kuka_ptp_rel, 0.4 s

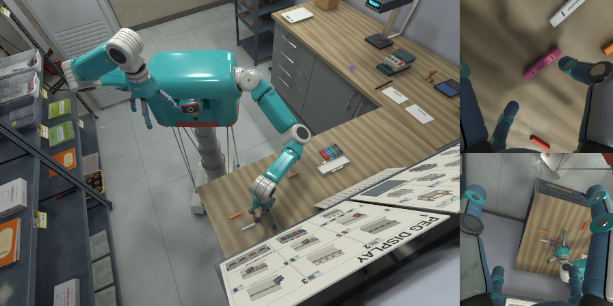R joints 128 32 -64 69 125 -115 -13, 353 -24 501, 0 0 -100, 0 100 0, 126, tips 0 -73 123, 72 0 123, 0 72 123, -72 0 123. L joints 47 48 -37 86 -115 100 -24, 506 332 47, -1 0 -100, 52 -85 0, 68, tips 0 40 123, 96 0 109, 0 -41 123, -97 0 108. Torso joints 522. Base. Camera 873 300 1027, -55 -11 -83, -7 99 -8

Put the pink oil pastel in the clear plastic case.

R: PTP_REL {A1 -0.05, A2 0.06, A3 0.00, A4 0.02, A5 -0.02, A6 0.00, A7 -0.05}
L: PTP_REL {A1 1.78, A2 -1.78, A3 -1.24, A4 -2.72, A5 -0.31, A6 -0.60, A7 -2.84}
L: GRIP(68.2)
